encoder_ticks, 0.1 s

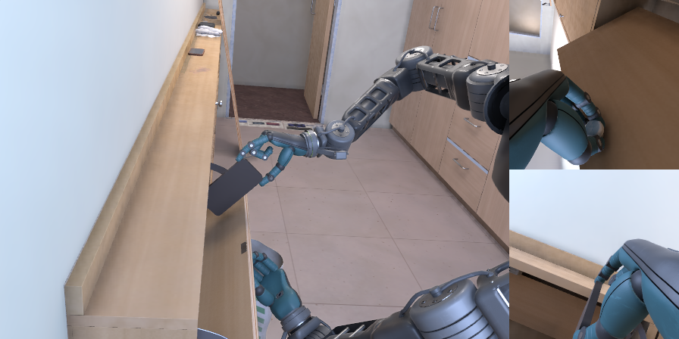R joints 67 87 -97 128 -42 -34 133, 530 -290 954, 67 30 -68, 72 -1 70, 43, tips 14 8 125, 14 87 125, 6 45 63, -10 43 56. L joints 49 -2 -118 46 -91 -80 47, 552 -106 820, 75 0 67, 1 100 -1, 2, tips 14 -36 123, 23 -59 125, 5 -48 122, -11 -48 119. Torso joints 304. Base. Camera 629 733 1398, -9 -91 -40, -99 6 9
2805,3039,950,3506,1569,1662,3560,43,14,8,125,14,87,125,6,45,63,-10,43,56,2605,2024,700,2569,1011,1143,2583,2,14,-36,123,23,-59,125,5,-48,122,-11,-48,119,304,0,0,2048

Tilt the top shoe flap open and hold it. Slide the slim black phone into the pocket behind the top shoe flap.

2791,2981,931,3433,1482,1639,3631,28,16,45,118,18,50,119,6,45,63,-10,43,56,2603,2021,701,2568,1014,1150,2588,0,25,-67,107,19,-35,114,4,-46,120,-13,-58,124,304,0,0,2048
